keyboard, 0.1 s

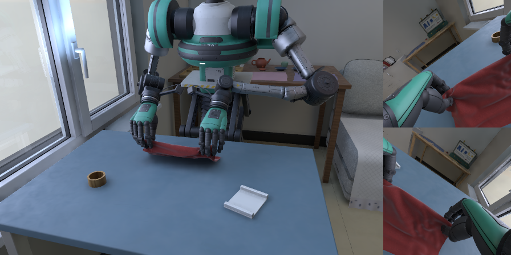R -150 412 848, 3 98 -17, -30 -15 -94, 3, tips 15 36 124, 21 54 124, 4 54 126, -12 48 121, -27 50 109. L 31 413 789, -11 99 -11, 29 14 95, 0, tips 15 -36 124, 21 -51 125, 3 -52 125, -13 -47 122, -28 -49 109. Base. Camera 478, -1 39 92, 100 3 0

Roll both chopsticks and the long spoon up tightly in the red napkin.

R> a2 r9 s7 k1 x3 L> a2 r8 s7 k1 x1
